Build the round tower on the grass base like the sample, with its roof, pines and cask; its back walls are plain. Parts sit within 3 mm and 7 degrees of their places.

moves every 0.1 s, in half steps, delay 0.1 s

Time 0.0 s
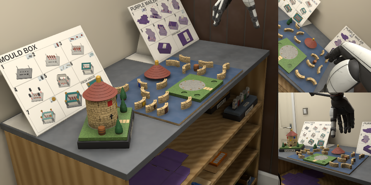C526 R591624648501600500410501543136t521485675i530648677m506649678r482650673l460647646e701554572

hold
B502503500
B508511500
B515522500
B522532500
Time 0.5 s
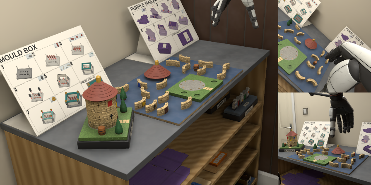C526 R588624646500600500410500543136t521484675i530648677m506649678r482650673l460647646e699554571

R497500497 B528540501
B533546501
B535550500
B536551500
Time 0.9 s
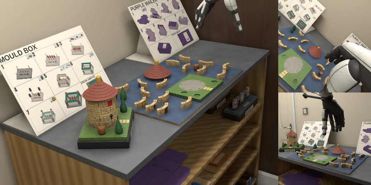C526 R568624635500600500410500543136t521484675i530648677m506649678r482650673l460647646e682554560

B536551500
B533548501
B528542501
B524535500
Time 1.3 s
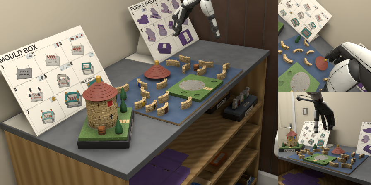C526 R545624622501600500410501543136t521484675i530648677m506649678r482650673l460647646e658554547

B518525500
B510514500
hold
hold
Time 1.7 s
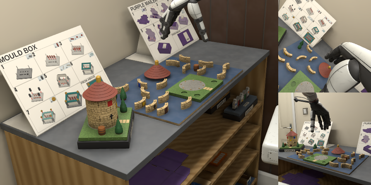C526 R535624616501600500410501543136t521484675i530648677m506649678r482650673l460647646e646554540

hold
hold
hold
hold
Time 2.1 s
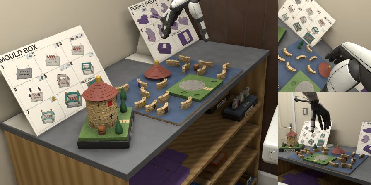C526 R536624616501600500410501543136t521484675i530648677m506649678r482650673l460647646e646554540

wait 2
Ri501500500r500493501l500499500
Ri502500500m501500500r500461498l502479508
Ri503500500m503500500r502417467l507436502
Rr503419431l510413468
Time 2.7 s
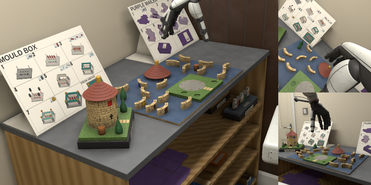C526 R536624616501600500410501543136t521485675i531648677m506649678r482622673l461633651e646554540

Rm502500500r502456431l507435435
Rr501492459l502474443
Ri501500500r501500486l500499470
Rr501499494l501500494
